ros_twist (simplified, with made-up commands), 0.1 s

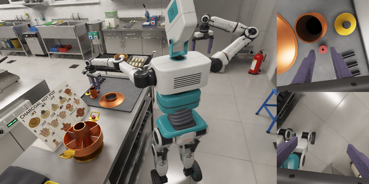R 299 -308 329, 0 0 -100, 0 -100 0, 128. L 546 555 61, -1 -1 -100, 70 71 -1, 39. Base. Camera -797 431 859, 81 -15 -57, -24 -97 -8

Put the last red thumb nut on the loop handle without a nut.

right_twist: {linear: {x: 0.000, y: 0.000, z: 0.000}, angular: {x: 0.00, y: 0.00, z: 0.00}}
right_gripper: {position: 0.128}
left_twist: {linear: {x: 0.000, y: 0.000, z: 0.000}, angular: {x: 0.00, y: 0.00, z: 0.00}}
left_gripper: {position: 0.039}
cmd_vel: {linear: {x: 0.000, y: 0.000}, angular: {z: 0.00}}
